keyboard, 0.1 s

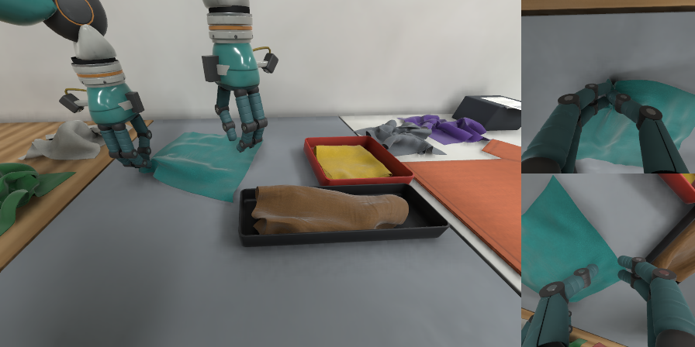R -41 162 316, 0 100 -1, 65 -1 -76, 27, tips 0 -23 145, 12 22 146, -12 22 146. L -246 215 321, 0 100 0, 2 0 100, 0, tips 0 7 146, 12 -4 147, -12 -5 147. Base. Head 0 38. Camera 248, 0 62 79, 100 0 0

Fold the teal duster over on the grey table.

R> a3 f1 s4 e4 L> a2
